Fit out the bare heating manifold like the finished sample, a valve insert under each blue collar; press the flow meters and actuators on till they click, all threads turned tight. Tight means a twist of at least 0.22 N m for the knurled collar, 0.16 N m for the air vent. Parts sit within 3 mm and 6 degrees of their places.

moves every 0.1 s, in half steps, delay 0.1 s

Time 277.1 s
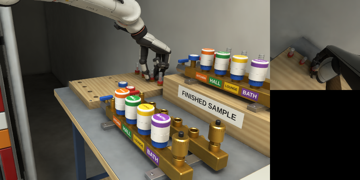C520 R521571494501600501587499550017t521546677i534584679m509585678r486557594l470555585e419490403

Rm500495500
Rm500495500
Rt501515496i499494498m500496497r500500498l500500498
R499498498t502527491i498489496m499492494r500500496l501500496
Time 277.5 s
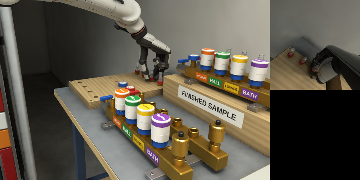C520 R521571494501600501587499550016t521544677i534583678m509580678r486557594l470555585e419490404

Rt502527491i498488496m499491495r500500496l501501496
Rt502524492r500500496l501501496
Rt502523493r500500496l501501496
Rt502522493r500501496
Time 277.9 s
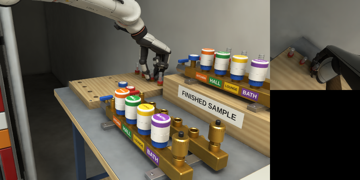C520 R521571494501600501587499550011t521549676i534583678m508580677r486557588l470556579e419490404

Rm500490495r500501496l500501497
Ri497487495r500501496l500501497
R499490498
R499478498r499501497l500501497
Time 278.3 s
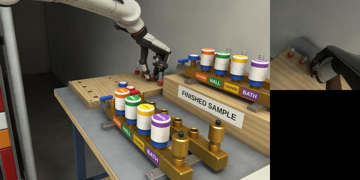C520 R521571494501600501587499550011t522549676i534583678m509580677r486558583l470558575e419490404

R498462497
R498452494r499502498l500501498
R499446477
R497444449
